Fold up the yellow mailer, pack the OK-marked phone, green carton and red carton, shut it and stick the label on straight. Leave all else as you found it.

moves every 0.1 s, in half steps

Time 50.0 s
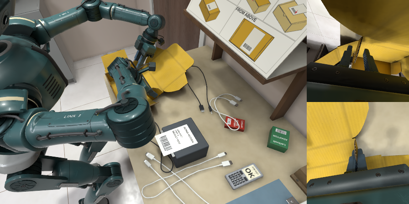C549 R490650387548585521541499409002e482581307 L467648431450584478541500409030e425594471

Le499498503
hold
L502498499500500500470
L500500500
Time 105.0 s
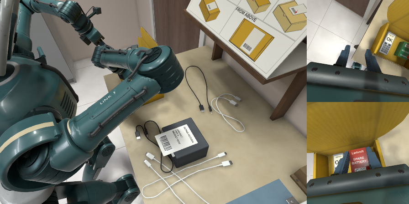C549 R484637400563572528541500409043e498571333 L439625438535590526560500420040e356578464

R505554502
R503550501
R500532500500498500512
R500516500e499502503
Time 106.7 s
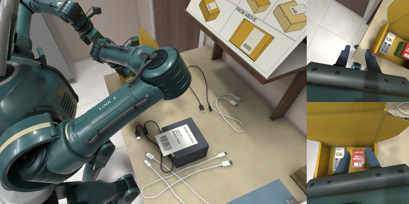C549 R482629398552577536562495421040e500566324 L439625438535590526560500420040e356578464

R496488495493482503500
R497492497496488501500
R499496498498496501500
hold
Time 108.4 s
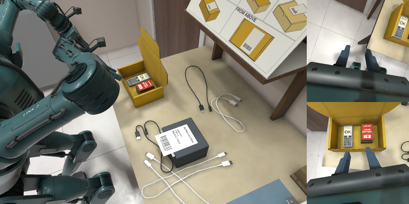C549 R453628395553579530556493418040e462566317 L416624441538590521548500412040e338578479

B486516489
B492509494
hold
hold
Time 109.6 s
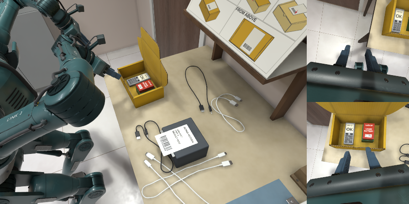C549 R454626395547582532566491425040e458567311 L420622442539591514531501405040e338577481

R541486495491470505500 L549484500501536504500
R541484495491470505500 L549484500502536506500
R540484493491468505500 L550484502500536506500
R538484494489468504500 L548484501500536504500
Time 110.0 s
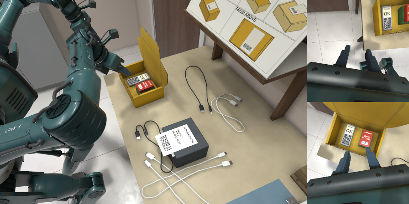C549 R463622393536586537582490443040e459569301 L430619442537593504504503400040e346575481

R536484494489468504500 L548484501501536504500e535484491
R536482493490468506500 L548486503502536506500
R537482490490468506500 L550484502502536506500
R536484493491468504500e501502491 L548484501500536504500
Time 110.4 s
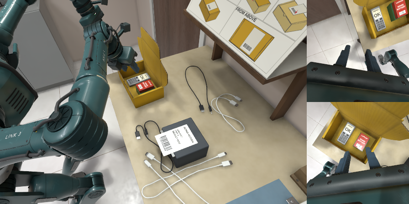C549 R471619392523590537593491465040e460572297 L441616443533594496477504403040e354573478

R534484493491468504500 L548484501500536504500
R535482491489470504500 L548484501501536504500
R535484491490470506500 L548484503502536506500
R536482493491468505500 L546484503502536506500
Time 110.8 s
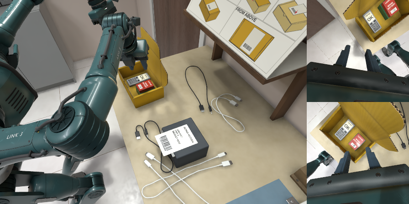C549 R478615390511593534599493488040e460573297 L451612443526596488452502412040e365572475

R538482492489468504500 L546484503502536506500
R539482489489468504500 L546486503501536504500
R541482489489468504500 L546484503501536504500
R547482488491470504500 L546484502502536506500
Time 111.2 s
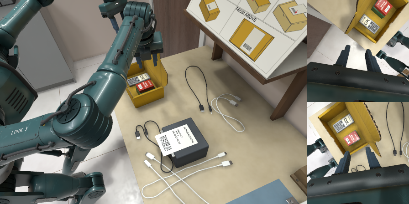C549 R487611387499596528599497513040e461574303 L461609443518597483430501429040e377572469

R551480489491470504500 L548484501502536506500
R555480487489468504500 L548486503501536504500
R551482487489470504500 L545486504501534504500
R543490490493476503500 L539492502501530504500
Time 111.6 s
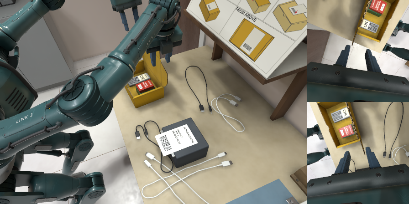C549 R498607385490597520594503534040e459573315 L471606444509598480414498449040e391572458

R534500493494482502500 L532502500501524504500
R520508497496488501500 L522510500501514502500
R509510501497494499500 L511512500500506500500
L504508499
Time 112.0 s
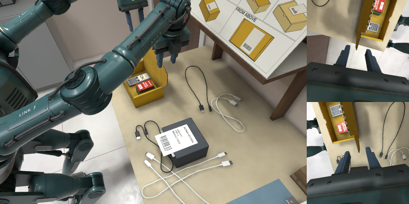C549 R502608384487598517591504542040e458574323 L475608444506598480409497458040e399573449

R502502499500500500500
hold
hold
R495522504 L501522497502502499500
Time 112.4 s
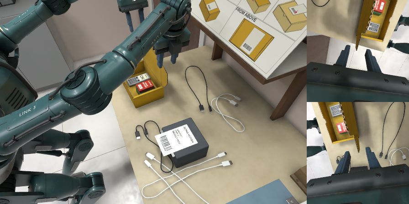C549 R502609384487598517591505542040e458574323 L475608443506598480409497458040e399573449

R492544507499500498500 L503544490e491510514
R493556509e510522475 L504556488
R490550508502500499500e511518479 L501548491
R493530505e505510485 L500530494
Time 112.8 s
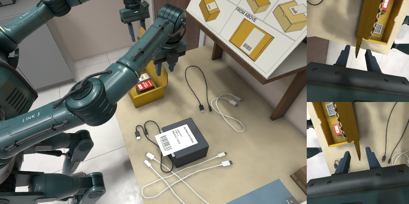C549 R500620386488598518591504542040e460579319 L475619441506598481409497459040e398576453

Re500502496
R500498500 L500500500
R500500500500500500460 L500500500499500498460
L500500500
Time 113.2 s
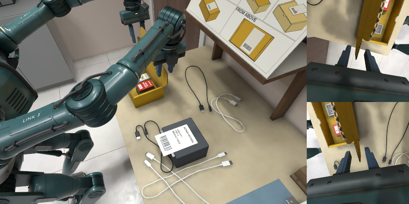C549 R500620386488598518591504542032e460579318 L475619441507598480409498459031e397577453

R500500500
hold
hold
hold
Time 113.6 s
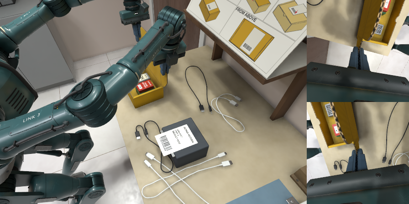C549 R500620386488598518591504542002e460579318 L475619441507598480409498459002e397577454

R500500500499504498500 L500500500500498500500
R495500498501516497500 L495500498502484499500
R490500495500530496500 L490500495503470497500
R487500494502536495500 L487500494502464495500
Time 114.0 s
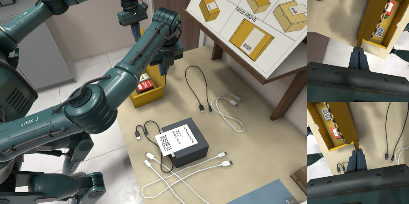C549 R498620385494598520596501527002e461578314 L474619440512598483416501446002e394576457

R485500495502536495500 L486500492502464495500
R486500497502536495500 L488502492502464495500
R486502497503538497500 L488502492500462496500
R487502499503538497500 L490502491500462496500
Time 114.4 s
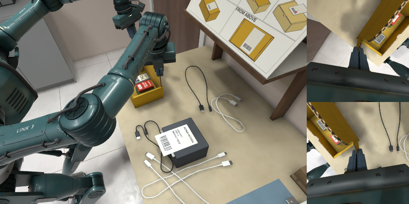C549 R495620385503597523600497500002e462577306 L472619438521597488434505425002e388575462

R487502499503538497500 L490502491500462496500
R487502499503536497500e497484482 L492502490500462496500e483484506
R487502499503536497500 L492502490500462496500e484482504
R487502501505538496500 L492502490500462496500e486486503
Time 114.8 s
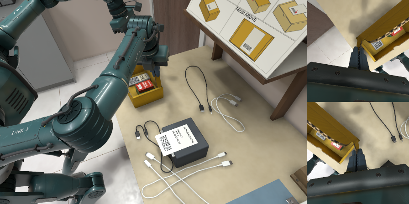C549 R493620384513596523596494473002e461575301 L470620436528596495458507410002e384572464

R488502502505538496500 L492502490498464494500e489490504
R488504502506538498500 L494504490498464494500e492488501
R488504502506538498500 L493504488498462494500
R488504502506536498500 L493504488498462494500
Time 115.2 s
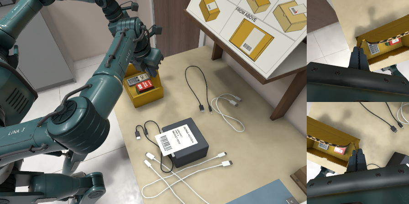C549 R490621385522595523584493447002e460573300 L468620434533594502484508402002e381569465

R488504502506536498500 L496504489498464494500
R489504504507536497500 L496504489498464494500
R489504504507536497500 L496504489497464493500
R490504506507536497500 L498504488495464493500
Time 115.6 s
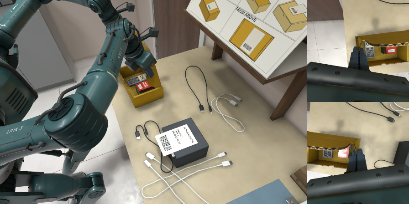C549 R487621386530593521567495426002e460571300 L467621431538592509511505401002e381567464

R491504505508536499500e495486510 L498504490495464493500e506484487
R491504505508536499500 L500504489495464493500
R491504505510536498500 L498504490495464493500
R489508504510530494500 L496508489498470488500
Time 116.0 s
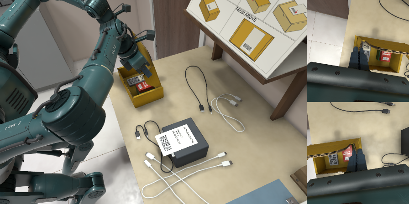C549 R486622387537591518545499411002e459569302 L467621429540590517537501407002e382564462

R486512501514522486500 L490512491502478482500
R483518496515512477500 L486518491508488476500
R481522490514504471500 L482522492513494472500
R480526488514500469500 L479524491514498471500
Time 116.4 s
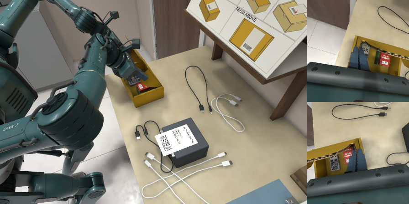C549 R482625386557579524538501408002e458568300 L464625427557578526543498410002e380563463

R480526488514500469500e502502493 L480524493514500471500
R481528490514500471500e503506501 L481526495514500471500
R484528491513500472500 L483524494513498472500
R489520494508502482500 L490516495508498482500
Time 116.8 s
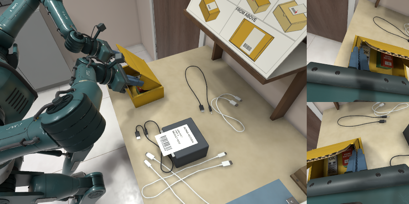C549 R478630384573561532539502408002e459570300 L460629425574560532542497410002e380566464

hold
hold
R499504498499500503500
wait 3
L503502501
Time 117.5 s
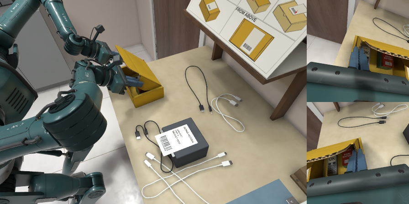C549 R478630384573560532538502408002e459570300 L460630425574559533542497409002e381567464

hold
hold
hold
L500502500499498503516
hold
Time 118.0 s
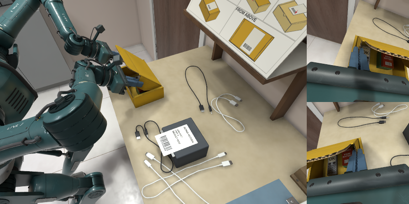C549 R478630384574560532538502408002e459570300 L460630425574559533543497410006e381567464

hold
hold
L492492497
L479480489
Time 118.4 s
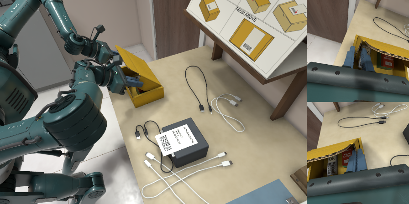C549 R478630384574560532538502408002e459570300 L459629425573560533543497410018e380566464

L466470485502504499500e479476502
L463466487505510496500e468474506
L471472496509516495507
L488486507510524494500
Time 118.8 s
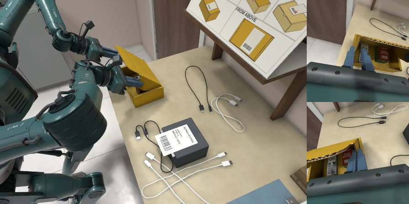C549 R478630384574560532538502408002e459570300 L452623422577557530537499407019e374562466

L497494514514530492511
L499494515516532492500
L501494514516532492504
L501496514514532492500
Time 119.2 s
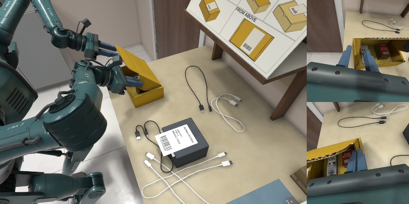C549 R478630384574560532538502408002e459570300 L452621425586549517514508401034e364566473

L499498515514532492504e441534531
L499496515514532492500e439544532
L499496515514532492507e440542528
L498496516516532492500e441536521
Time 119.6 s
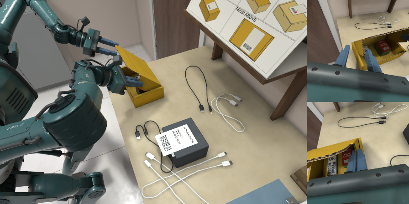C549 R478630384574560532538502408002e459570300 L452620428590543500491519402045e351574479

L499498513516532492500e448534516
L502498510514532492500e456532513
L505498509514532492500e470524505
L508500505516532492500e480512503
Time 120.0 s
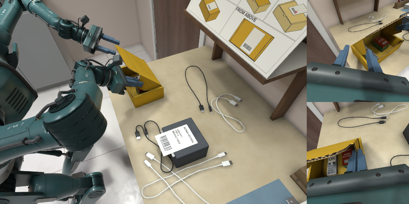C549 R478630384574560532538502408002e459570300 L452620431591538483470531410045e342580482

L510500505516532492500e489496500
L508500505514532492500e495486498
L508500503514532492500e502478495
L510500503513532490500
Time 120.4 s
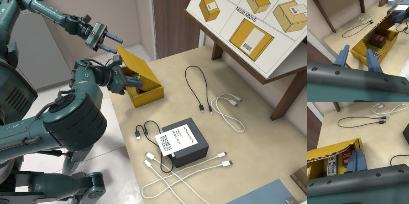C549 R478630384574560532538502408002e460570300 L453620432587536465452543424045e340578482

L508502505515532490500
L508502505516530492500e519478493
L508500505516530492500e519486495
L507502506514532492500e520494497
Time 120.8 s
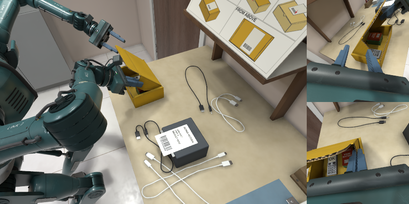C549 R478630384574560532538502408002e460570300 L455620433579535450439555442045e344573480

L505504507514532492500e521502498
L507502506516532492500e522508500
L506502504515528494500e520510501
L504502505509520496500
